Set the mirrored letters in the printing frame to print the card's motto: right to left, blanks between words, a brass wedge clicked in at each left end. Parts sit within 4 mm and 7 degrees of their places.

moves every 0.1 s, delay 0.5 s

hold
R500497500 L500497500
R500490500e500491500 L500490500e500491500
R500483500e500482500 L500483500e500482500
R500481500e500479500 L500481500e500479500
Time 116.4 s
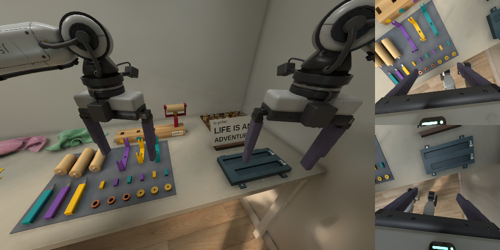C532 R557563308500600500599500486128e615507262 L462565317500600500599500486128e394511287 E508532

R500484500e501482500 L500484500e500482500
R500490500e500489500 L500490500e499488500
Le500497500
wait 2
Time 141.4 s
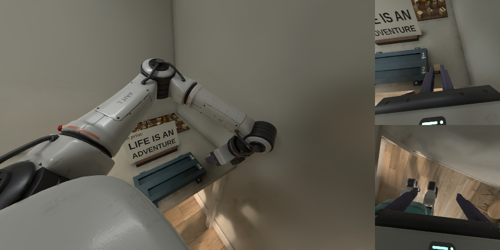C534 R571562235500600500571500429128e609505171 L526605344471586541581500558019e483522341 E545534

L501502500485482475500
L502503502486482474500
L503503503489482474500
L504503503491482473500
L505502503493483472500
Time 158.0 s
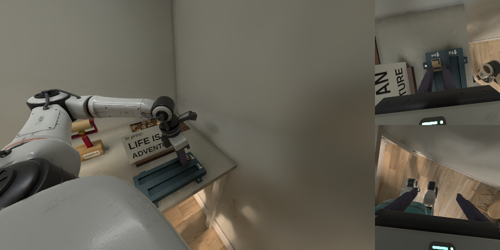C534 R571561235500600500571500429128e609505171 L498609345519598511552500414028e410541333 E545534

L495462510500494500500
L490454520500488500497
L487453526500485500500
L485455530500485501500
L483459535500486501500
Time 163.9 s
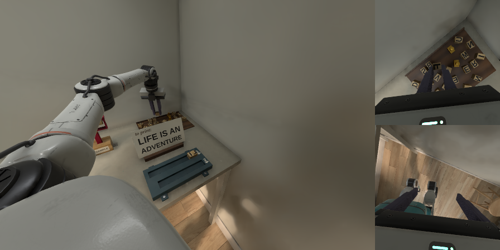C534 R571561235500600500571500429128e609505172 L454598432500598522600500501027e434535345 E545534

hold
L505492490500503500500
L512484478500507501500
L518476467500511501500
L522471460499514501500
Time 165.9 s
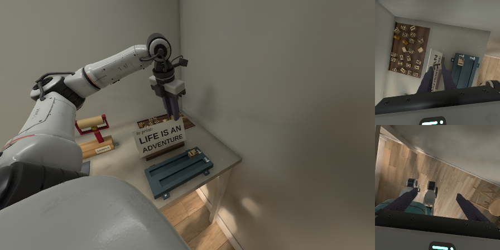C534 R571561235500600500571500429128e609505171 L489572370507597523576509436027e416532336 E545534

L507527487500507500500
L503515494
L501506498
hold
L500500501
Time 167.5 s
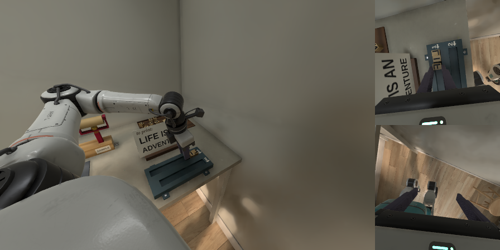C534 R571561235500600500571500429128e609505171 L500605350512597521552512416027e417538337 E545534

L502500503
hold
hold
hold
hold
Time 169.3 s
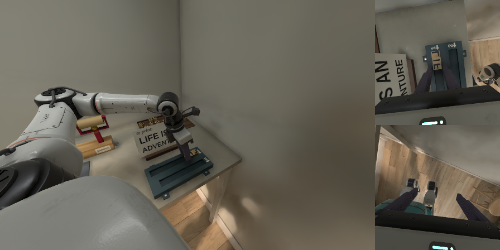C534 R571561235500600500571500429128e609505171 L501606350519598512553500415036e414540335 E545534

L465461529495472504500
L460472533495473503500
L456486537495473502500
L455500539495472502500
L456512538495472502500
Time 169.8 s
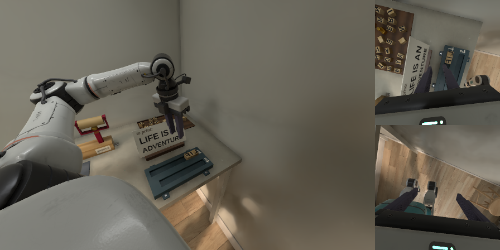C534 R571562235500600500571500429128e609505171 L492583358509599512579500439036e414535335 E545534

L458524536495472501500
L461534533495472500500
L465541530495473500500
L469545528495473500500
L474542523497477499500
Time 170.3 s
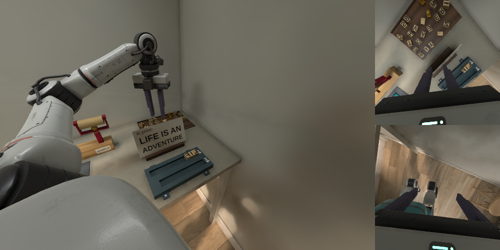C534 R571562235500600500571500429128e609505171 L467571378501600502600499493036e413535335 E545534

L482534516499483499500
L489522510500490500500
L496510504500496500500
L499504501
hold
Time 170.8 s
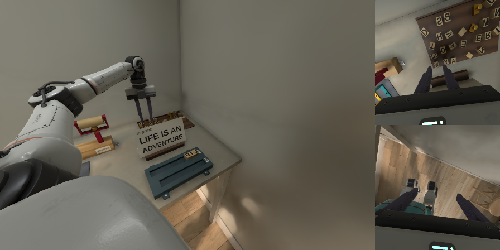C534 R571562235500600500571500429128e609505171 L448591395504600491590500544036e412538334 E545534

hold
hold
L500511501
L500521501
L500523501
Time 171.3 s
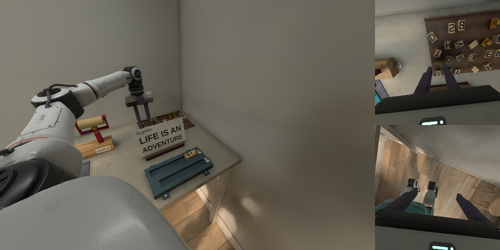C534 R571562235500600500571500429128e609505171 L444599398506599491584500555036e413539335 E545534

L501520500
L500513500
L500507500500500500464
L500503500
hold
L500500500
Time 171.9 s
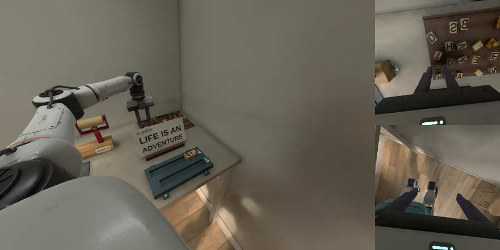C534 R571562235500600500571500429128e609505171 L444606398506599491584500555036e413540335 E545534

hold
hold
L500487500
L501472499500499500500
L507459494501490500500
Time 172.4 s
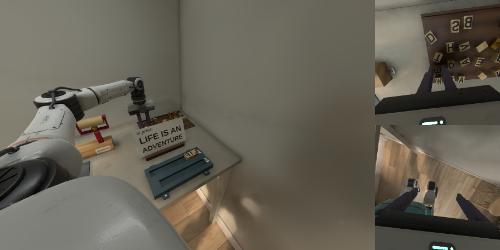C534 R571562235500600500571500429128e609505171 L444610398506599491584500555027e413541335 E545534

L514452487501481499500
L520450481501477499500
L524452478501477499500
L527456475501476498500
L529460472500476498500
L533467469500476499500
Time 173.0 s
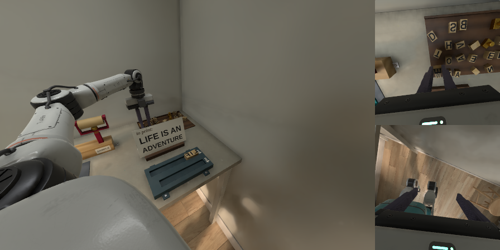C534 R571562235500600500571500429128e609505171 L446599397507599492580499560027e412540334 E545534

L537476466501476499500
L539491464501476499500
L540507462501476499500
L538522464501476499500
L535532467500476499500
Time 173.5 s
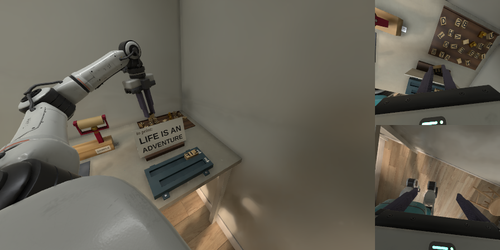C534 R571562235500600500571500429128e609505171 L457575386511599499549495587027e409538332 E545534

L531539470500476499500e505500503
L528543473501476499500e508498505
L526545475501476499500
L524544476501477500500
L517537483501483500500
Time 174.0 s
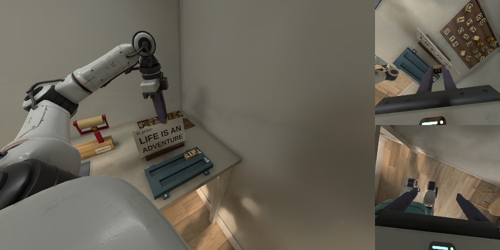C534 R571562235500600500571500429128e609505171 L478570367510599508505491599027e411537333 E545534

L509527491500490499500
L503515496500495499500
hold
L500501500
hold
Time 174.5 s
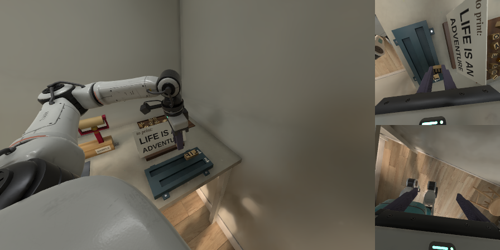C534 R571562235500600500571500429128e609505171 L495594350504599515456488589027e418537338 E545534

hold
hold
L499508501
L498516501
L499513499
L502506497499501499500
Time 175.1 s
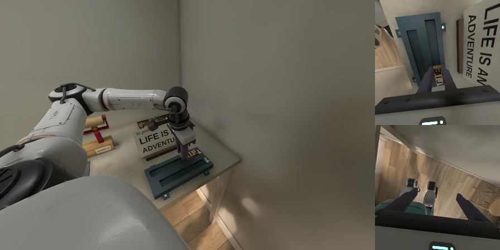C534 R571562235500600500571500429128e609505171 L497602348503599516448488584027e420538339 E545534

L502505498494501497500
L500506501490500494500
L502504502492500495500
L503502503
L503501503
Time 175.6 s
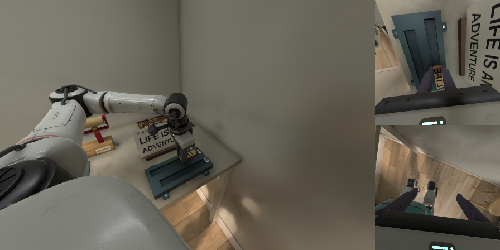C534 R571562235500600500571500429128e609505171 L497607348503599516448488584027e420539339 E545534

hold
hold
hold
L500501501500500500510
L500501501500500500509
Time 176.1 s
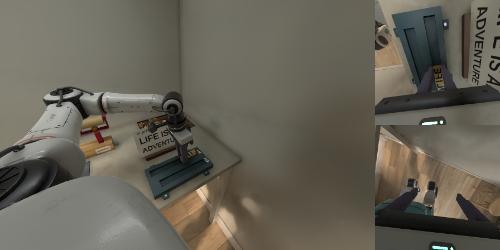C534 R571562235500600500571500429128e609505171 L498609348509599505448500586027e417540338 E545534

hold
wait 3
L500492500
L500479500
L499467505500509500500
L497460514500525501500
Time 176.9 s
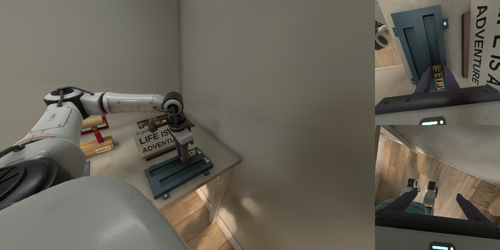C534 R571562235500600500571500429128e609505171 L498609349509599505448500586036e417540338 E545534

L494458522500535502503e506489502
L493459526500537502500
L492461528500536502500
L492464531500536502500
L491468536501536502500
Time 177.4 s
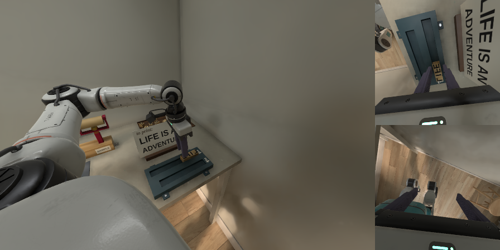C534 R571562235500600500571500429128e609505171 L498598350510599505458500591036e417539338 E545534

L490473539501536502500
L489482543501536502500
L488491547502536502500e521488506
L487503547503536502500
L488513546503536501500
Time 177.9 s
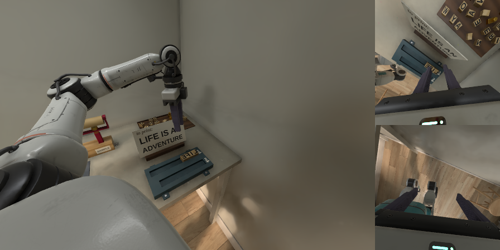C534 R571562235500600500571500429128e609505171 L493576366508600498526500596039e422534340 E545534

L489525542503536501500
L491536535503536501500
L493543528503536501500
L494546523504536501500
L496542518503531501500
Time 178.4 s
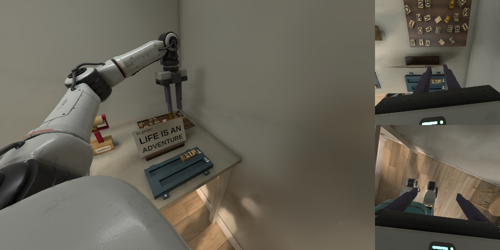C534 R571561235500600500571500429128e609505171 L487570390503600496582500557039e433528344 E545534

L497532512502522500500
L499521507502513500500
L499510503
hold
hold
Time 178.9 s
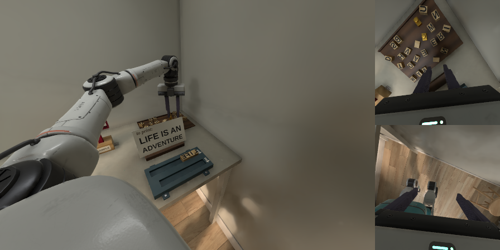C534 R571561235500600500571500429128e609505171 L483591406500600498600500493039e440533346 E545534

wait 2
L500511500500501500500
L500522500500502500500
L500525500
L500521500
L500514500
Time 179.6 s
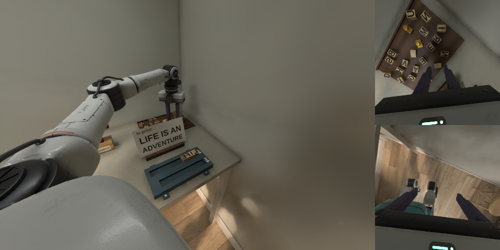C534 R571561235500600500571500429128e609505171 L482599409499600500597501477039e441537347 E545534

L500507500500500499461
L501503500
hold
hold
hold
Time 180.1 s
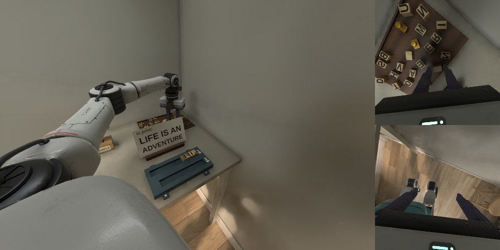C534 R571561235500600500571500429128e609505171 L482608409499600500597501475039e440540347 E545534

hold
hold
hold
L500485500
L500468499500497500500
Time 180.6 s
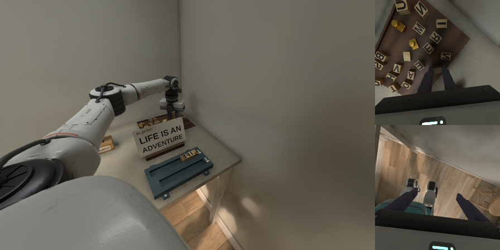C534 R571561235500600500571500429128e609505171 L482610409500600500597500475027e440541347 E545534

L501456494500484500500
L502451488499470499500
L503449484499464498500e490482495
L504449480500463498500e489482495
L505452474500463499500
L505458469500464498500
L506469461500464498500
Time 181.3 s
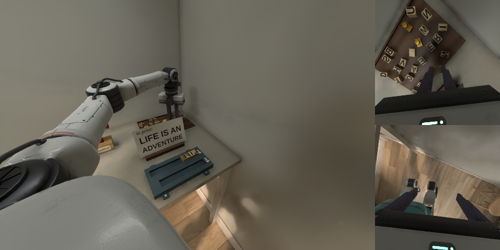C534 R571561235500600500571500429128e609505171 L483598408500600500599500486027e439537346 E545534

L508482453500463498500
L509499450500463499500
L508514450500463499500
L508526453500463499500
L507533456500463499500
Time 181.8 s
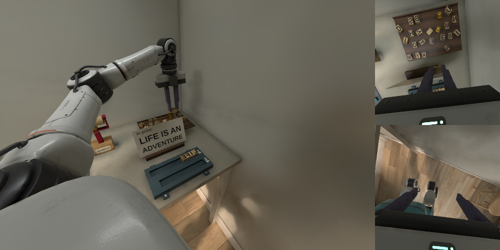C534 R571562235500600500571500429128e609505171 L485571395503600503585495553027e432529343 E545534

L507539460500463499500
L506542462501463499500e493505497
L505543463501464499500
L505540467501466500500
L503535476500473500500
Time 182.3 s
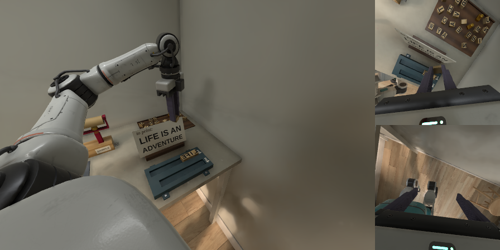C534 R571562235500600500571500429128e609505171 L489572369502600509530491595027e422532340 E545534

L502527486500483500500
L501515494500492500500
L501505498
L500501500
hold
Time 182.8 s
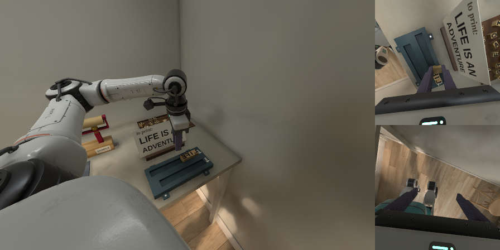C534 R571561235500600500571500429128e609505171 L492592350496599511468488594027e421536340 E545534

hold
hold
L499509502
L499516502
L500513499
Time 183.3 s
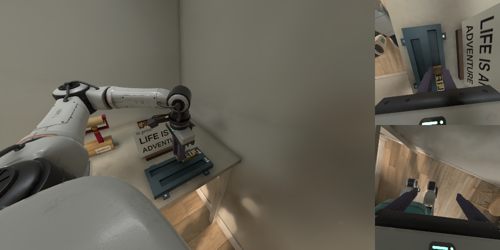C534 R571561235500600500571500429128e609505171 L493602345493599510448488585027e422537340 E545534

L502506497499500499500
L501505498494500496500
L500506501490500494500
L502504502493500495500
L503502504498500498500
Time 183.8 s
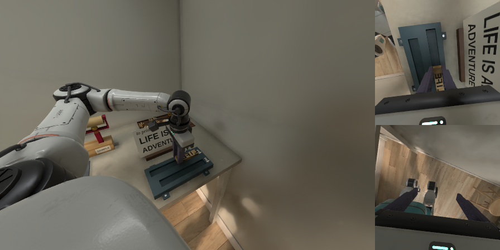C534 R571561235500600500571500429128e609505171 L492606345493599510448488585027e422538340 E545534

L502501503
L501500501
hold
hold
L500500501500500500510
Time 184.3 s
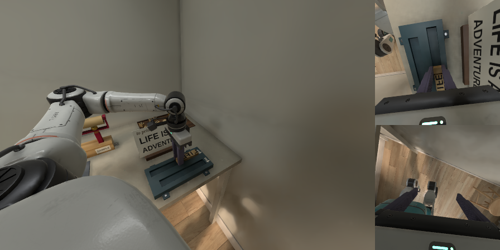C534 R571561235500600500571500429128e609505171 L493609345500600500448500585027e419539338 E545534

L500500501500500500509
hold
hold
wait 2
L500498499
L500487499
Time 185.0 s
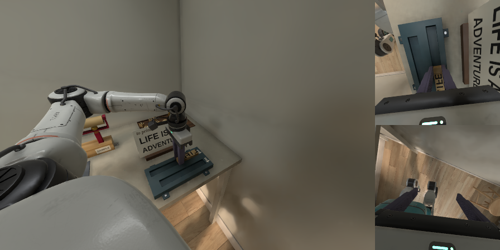C534 R571561235500600500571500429128e609505171 L494609346500600500448500585027e419539339 E545534

L500474501500502500500
L497465509500515502500
L495461519499530504503
L494460525499535505500e512487505
L493461527500534505500e513486505
L493463530501534505500e511487504
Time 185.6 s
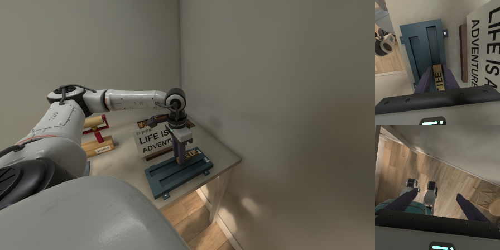C534 R571561235500600500571500429128e609505171 L494605346500600500448500586036e419539339 E545534

L493466533502534505500e512489504
L492471538503534504500
L491476541503535504500
L491484545504535504500
L492494547504534503500
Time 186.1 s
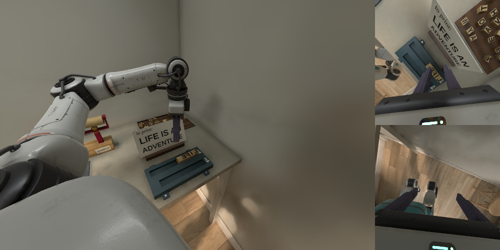C534 R571562235500600500571500429128e609505171 L491583358493600501502499600039e423534340 E545534

L492505548505534503500
L492514547505534502500
L493522544505535501500
L494527541506535501500
L495531538506534500500
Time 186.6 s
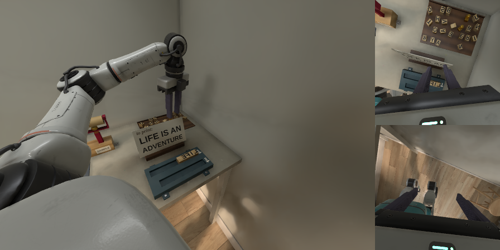C534 R571562235500600500571500429128e609505171 L486570381490599512563497577039e428529342 E545534

L496534536506534499500
L496535535506534499500e493509498
L496534532505532499500e497507499
L498529523504525498500e499507500
L499522514503516498500e500507501
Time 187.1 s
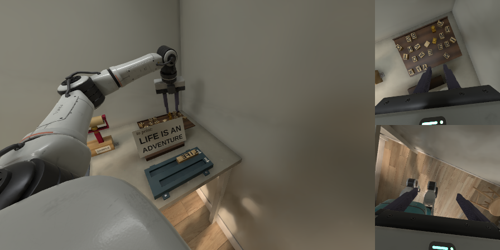C534 R571561235500600500571500429128e609505171 L482578402498597523596495529039e427533342 E545534

L499512507502508499500e500503500
hold
hold
hold
B501500500
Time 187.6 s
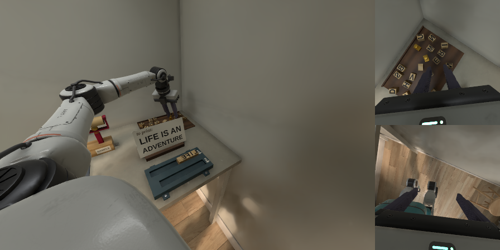C534 R571562235500600500571500429128e609505171 L480598420516595526594493467039e425538342 E545534

B510500500
B525500500
B539500500
B547500500
B546500500
B536500500
